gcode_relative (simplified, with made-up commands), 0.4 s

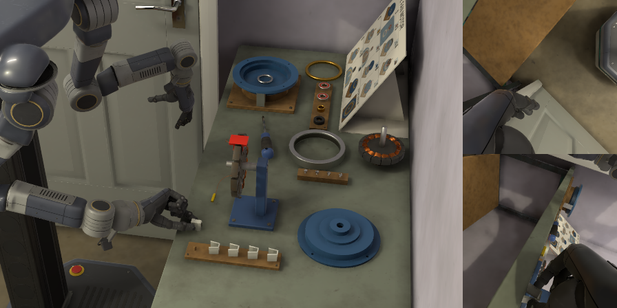R 387 -121 817, 93 3 -37, -3 100 0, 5, tips 14 32 124, 16 60 126, 6 44 71, -10 40 63, -21 40 57. L 188 423 742, -71 19 -68, -69 1 73, 96, tips 15 12 123, 21 -106 124, 4 -106 125, -12 -107 122, -28 -104 102. Base. Camera 719 -1451 2082, -14 78 -61, 99 17 0

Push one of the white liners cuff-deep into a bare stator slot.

T1 G91 G1 X0.5 Y0.6 Z12.6 A0.0 B0.0 C0.0 S0.0
T1 M100 (thumb) 0.8 -0.7 -0.1
T1 M100 (middle) 0.1 0.4 -4.8
T1 M100 (ring) 0.1 0.8 -2.7
T1 M100 (little) -0.2 1.1 -2.1
